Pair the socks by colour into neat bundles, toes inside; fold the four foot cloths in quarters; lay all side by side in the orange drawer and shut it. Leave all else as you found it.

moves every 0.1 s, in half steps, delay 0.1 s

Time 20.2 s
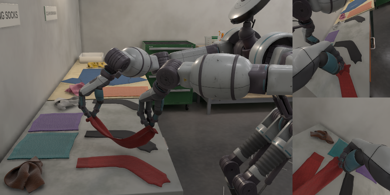C518 R445605522501600500401501487000t523554650i529572654m506567652e522567627 L507606500500600501567501426000t521444650i529433654m506435653e627545434

R514510431e511448443 L513510427
R514512433e515456441 L513516429
R510510451e513470457 L508512451
hold
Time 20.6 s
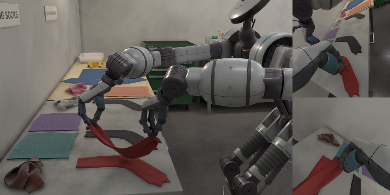C518 R448607508501600500401501487000t523554650i529572654m506567652e525558615 L510608485500600501567501426000t521444650i529433654m506435653e633546433

L500500500
R498498504
hold
L500500498
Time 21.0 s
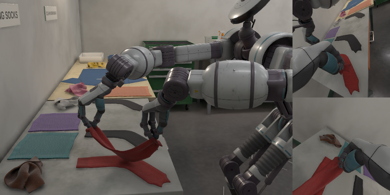C518 R448608507500600500401500487000t523554650i529572654m506567652e525557615 L510609484500600500567500426000t521444650i529433654m506435653e633546433

hold
hold
hold
hold
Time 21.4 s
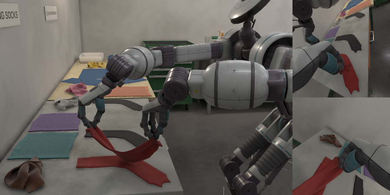C518 R448608506500600500401500487000t523554650i529572654m506567652e525557615 L510609483500600500567500426000t521444650i529433654m506435653e633546432

hold
hold
hold
hold
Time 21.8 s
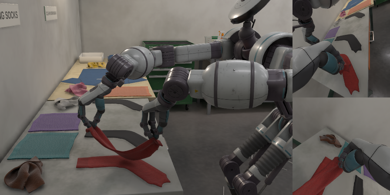C518 R448608506500600500401500487000t523554650i529572654m506567652e525557615 L510609484500600500567500426000t521444650i529433654m506435653e633546433

hold
hold
hold
hold
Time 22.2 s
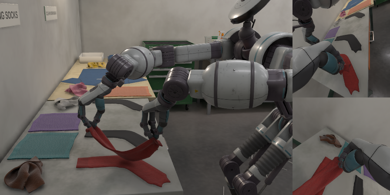C518 R448608507500600500401500487000t523554650i529572654m506567652e525557615 L510609484500600500567500426000t521444650i529433654m506435653e633546433

hold
hold
hold
hold
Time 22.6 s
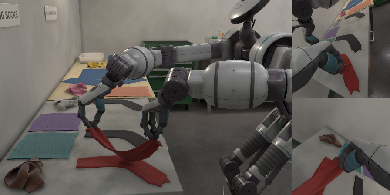C518 R448608507500600500401500487000t523554650i529572654m506567652e525557615 L510609484500600500567500426000t521444650i529433654m506435653e633546433

hold
hold
R505512513 L505512513
R509524525 L509524525
R505530525 L507530523
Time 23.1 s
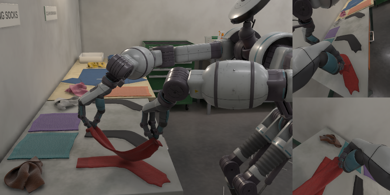C518 R449609508500600500401500487000t523554650i529572654m506567652e524559618 L511611485500600500567500426000t521444650i529433654m506435653e633546432

R503530512 L503530512
R500536498 L500534500
R497538492 L497538490
R495538487 L496538485e492498501
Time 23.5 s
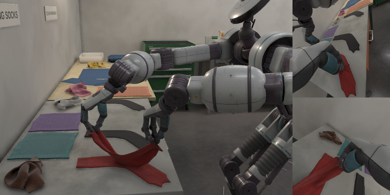C518 R449616510500600500401500487000t523554650i529572654m506567652e524563619 L511617487500600500567500426000t521444650i529433654m506435653e633547433

R496538485 L496536485e490496501
R496536485 L496534485
R496536485 L496536483
R494530481 L494532481
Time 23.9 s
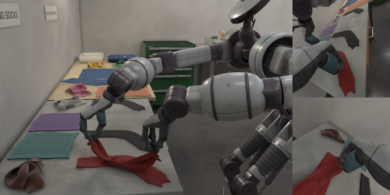C518 R448624507501600500401501487000t523554650i529572654m506567652e526567614 L510625484500600500567500426000t521444650i529433654m506435653e631547433

R495534477e514506467 L492532481
R492532479 L492532479e488496501
R492526479 L492530479
R495518487 L496516485
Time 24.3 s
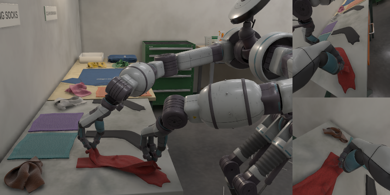C518 R447631503501600500401501487000t523554650i529572654m506567652e529569607 L509632480500600500567500426000t521444650i529433654m506435653e629547433

hold
hold
hold
hold
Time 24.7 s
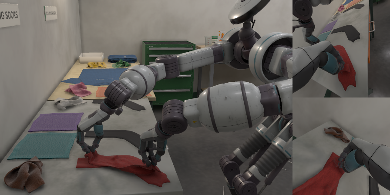C518 R446633501500600500401500487000t523554650i529572654m506567652e530570606 L508634478500600500567500426000t521444650i529433654m506435653e629547433

hold
R500500498
R500500498
hold
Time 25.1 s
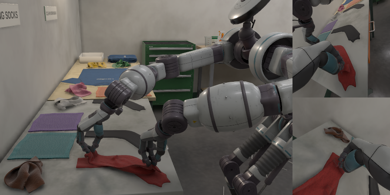C518 R446633501500600500401500487000t523554650i529572654m506567652e530570606 L508634478500600500567500426000t521444650i529433654m506435653e629547433

hold
R500474500 L500474502
R500450502 L500450502
R501438506 L502438504
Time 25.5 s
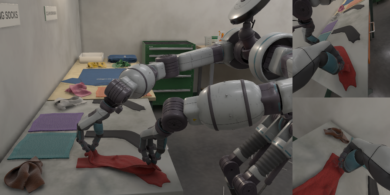C518 R446627501500600500401500487000t523554650i529572654m506567652e529567606 L508629479500600500567500426000t521444650i529433654m506435653e630546433

R503444508 L503444506
R503448508 L503448508
R503454510e490470517 L503454510
R503458512 L503458512
